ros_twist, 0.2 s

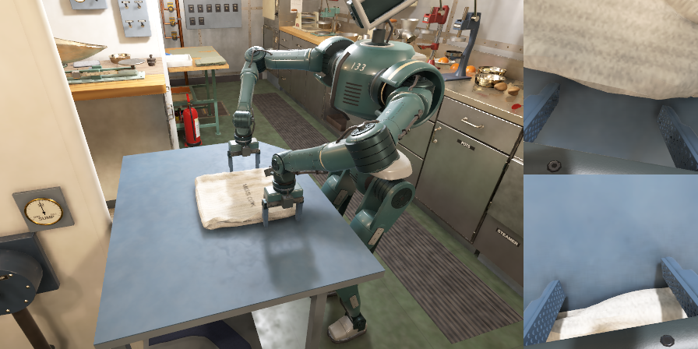R 426 -168 839, -1 0 -100, -100 -1 1, 96. L 387 177 840, 1 0 -100, -100 -1 -1, 96. Base. Camera 665 919 1490, -23 -82 -52, -96 27 0

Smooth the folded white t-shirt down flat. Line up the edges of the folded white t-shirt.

right_twist: {linear: {x: 0.001, y: -0.001, z: 0.005}, angular: {x: 0.00, y: 0.00, z: -0.05}}
right_gripper: {position: 0.056}
left_twist: {linear: {x: 0.000, y: 0.001, z: 0.005}, angular: {x: 0.00, y: 0.00, z: 0.00}}
left_gripper: {position: 0.056}
cmd_vel: {linear: {x: 0.000, y: 0.000}, angular: {z: 0.00}}
